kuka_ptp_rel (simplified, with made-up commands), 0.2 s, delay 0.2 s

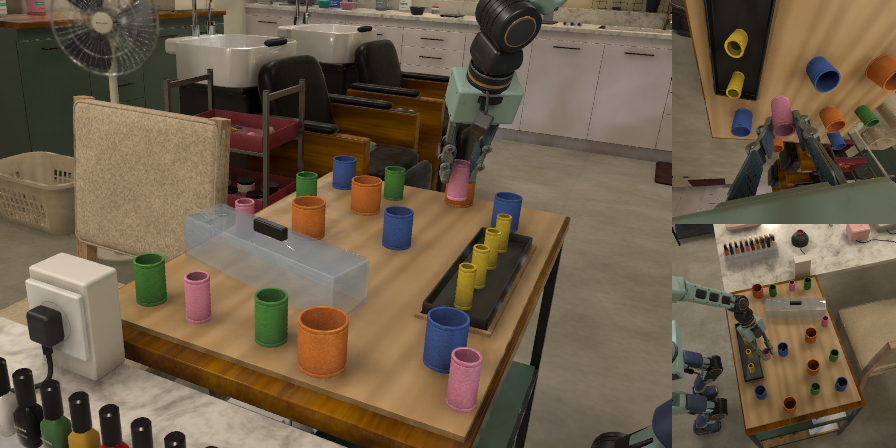R joints 29 19 33 124 -58 41 106, 482 -110 144, 25 -39 -89, 85 52 1, 30. Torso joints 306. Base. Camera 231 885 443, 40 -84 -37, -90 -44 4

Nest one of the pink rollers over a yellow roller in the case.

PTP_REL {A1 0.72, A2 -3.13, A3 -0.75, A4 4.34, A5 0.14, A6 -2.33, A7 0.88}
GRIP(0.0)
